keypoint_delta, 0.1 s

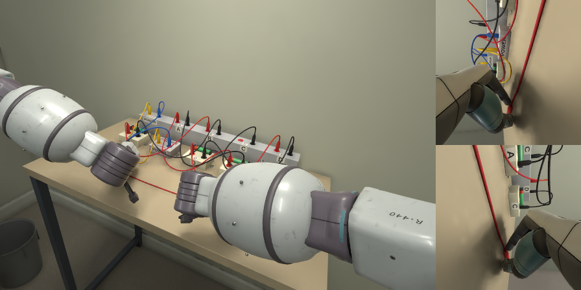R 197 468 447, 75 60 -27, 42 -13 90, 8, tips 18 38 153, 23 79 155, 9 55 92. L -300 469 662, -70 61 37, -37 14 -92, 7, tips 16 -39 152, 23 -80 155, 9 -54 93. Base. Camera 483, 5 48 88, 99 -11 0

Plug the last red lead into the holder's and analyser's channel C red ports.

R502504501498501496501499504t505499501i500500500m500500500 L498506502500501495503500503t508502501i500503499m500500500 B500500500
